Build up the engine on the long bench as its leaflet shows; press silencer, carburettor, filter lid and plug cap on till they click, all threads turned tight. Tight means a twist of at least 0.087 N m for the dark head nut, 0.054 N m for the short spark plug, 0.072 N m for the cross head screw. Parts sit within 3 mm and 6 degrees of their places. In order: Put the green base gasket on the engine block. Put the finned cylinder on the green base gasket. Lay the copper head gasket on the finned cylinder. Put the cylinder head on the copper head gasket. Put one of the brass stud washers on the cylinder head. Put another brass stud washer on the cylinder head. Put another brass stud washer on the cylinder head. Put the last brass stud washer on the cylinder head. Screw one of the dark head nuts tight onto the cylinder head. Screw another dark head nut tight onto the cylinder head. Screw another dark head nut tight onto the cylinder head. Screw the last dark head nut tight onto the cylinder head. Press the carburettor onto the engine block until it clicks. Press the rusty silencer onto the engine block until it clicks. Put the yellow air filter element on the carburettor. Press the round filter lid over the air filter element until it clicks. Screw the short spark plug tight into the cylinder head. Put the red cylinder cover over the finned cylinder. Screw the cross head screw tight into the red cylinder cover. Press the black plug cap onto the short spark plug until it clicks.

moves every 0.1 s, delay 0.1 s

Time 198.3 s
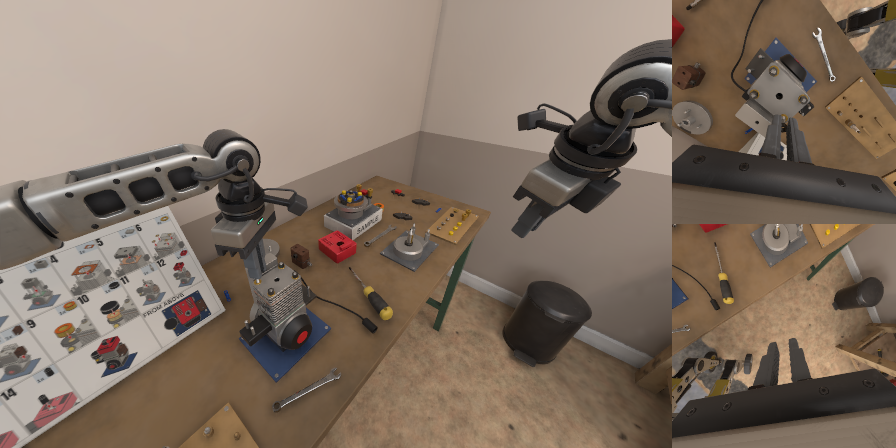C534 R576559334506595529587480546015e622521268 L465584336499600500479500402009e411536288

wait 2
L500503500499500499500
L501506500
L501508500
L500509499
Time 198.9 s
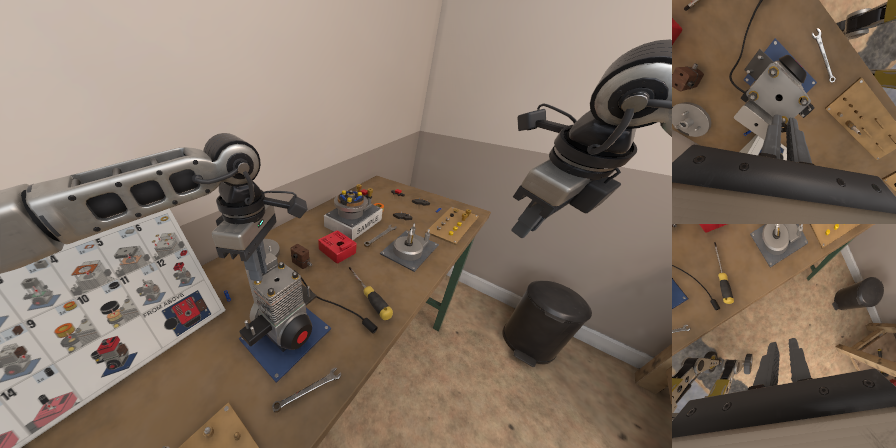C534 R576559334506596529587480546015e622521268 L465586336500600499479500402009e411536288

L500507500
L500505500
L500503500
hold
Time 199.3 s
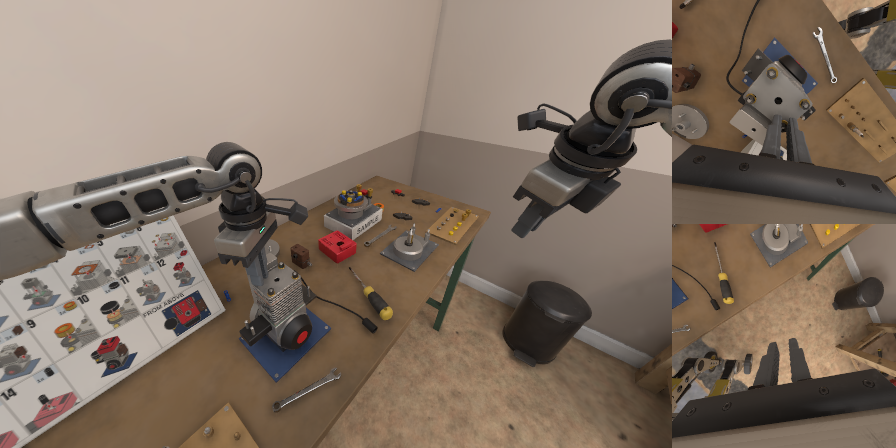C534 R576559334506596529587480546015e622521268 L465588336500600500479500402009e411538288

hold
hold
L499501499500522500500
L499501498500544500500
L498501498500552500500
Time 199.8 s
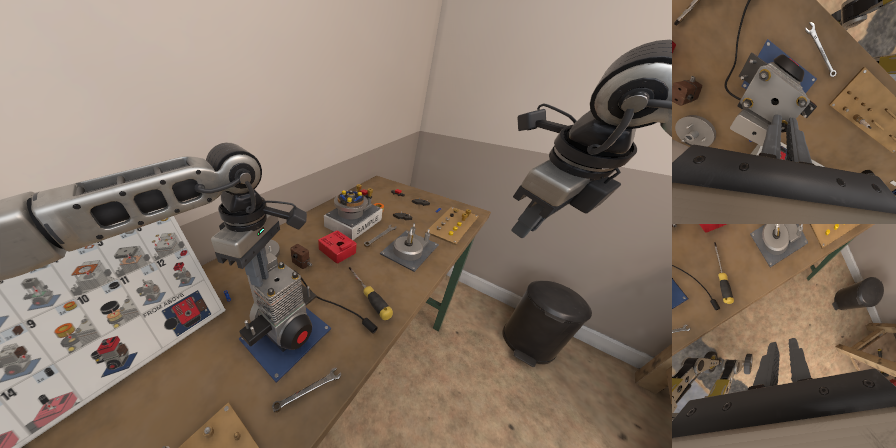C534 R576559334506596529587480546015e622521268 L465588335500600500458500409009e411538288

L498501498500552500500
L498501499500553500500
L498501499500553500500
L498501500500553500500
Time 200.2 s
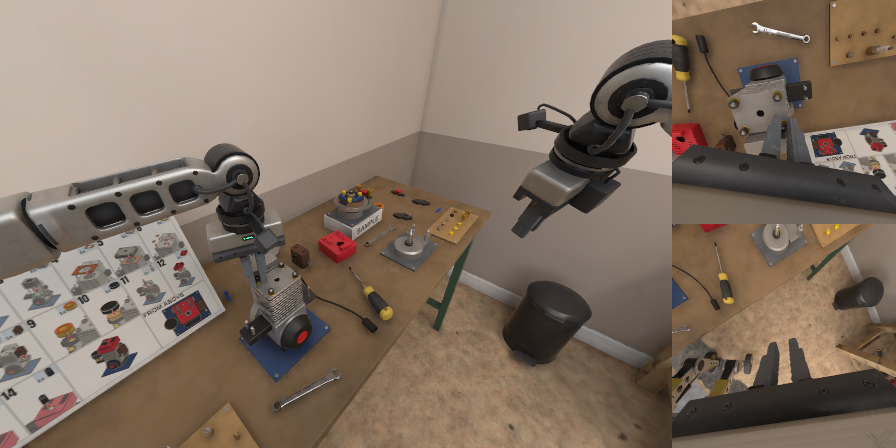C534 R576559334506595529587480546015e622521269 L464588335500600499406500466009e410538288

L498501500500550500500
L499501501500531500500
L500501501500507500510
L502500501500480500506
